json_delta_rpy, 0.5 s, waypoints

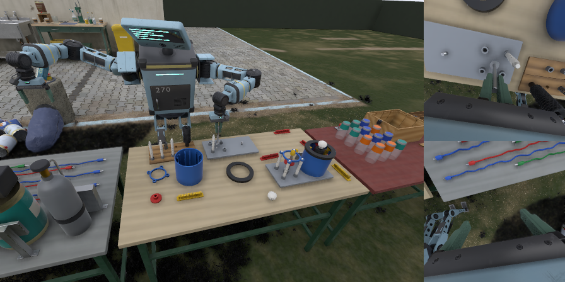R 223 -709 329, 0 0 -100, 0 -100 0, 110. L 424 255 160, 0 0 -100, -2 -100 0, 11. Base. Camera 1403 -49 833, -78 21 -59, 23 97 4

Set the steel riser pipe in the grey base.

{"right": {"position": {"x": 0.0, "y": -0.1, "z": -0.1}}, "left": {"position": {"x": -0.7, "y": 0.0, "z": -12.2}, "grip": 0.00}}
